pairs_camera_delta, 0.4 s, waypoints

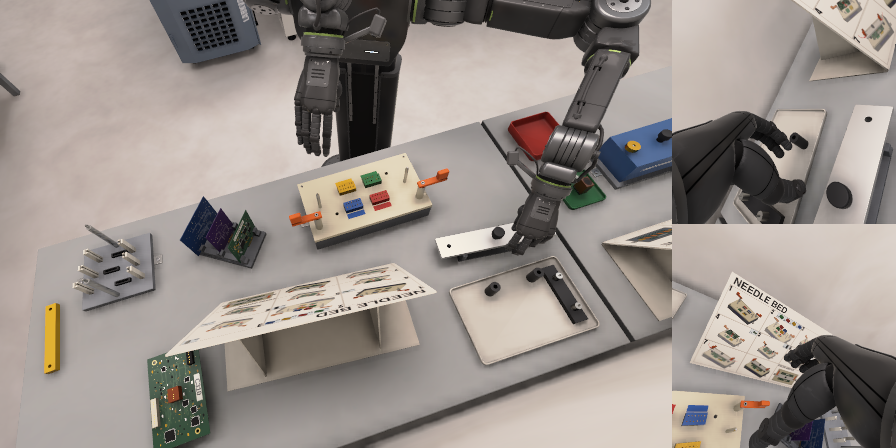R -11 -165 596, 7 46 89, -22 87 -44, 81, tips 13 -10 103, 18 89 104, 3 90 105, -11 90 102, -24 88 86. L 372 27 721, 7 46 89, 36 -84 41, 35, tips 13 -15 105, 20 -64 105, 5 -63 106, -9 -34 55, -18 -32 50. Base. Camera 794, -7 -46 -89

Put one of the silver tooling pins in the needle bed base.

R: position x=+0 y=+0 z=+0 | L: position x=+97 y=+41 z=-23 rotation rx=+0.6 ry=+5.1 rz=+9.2 grip=+1 index index_x=+0 index_y=+0 index_z=+0 ring ring_x=+0 ring_y=+0 ring_z=+0 little little_x=+0 little_y=+0 little_z=-1 | base forward=+0 left=+0 turn_left=+0.0
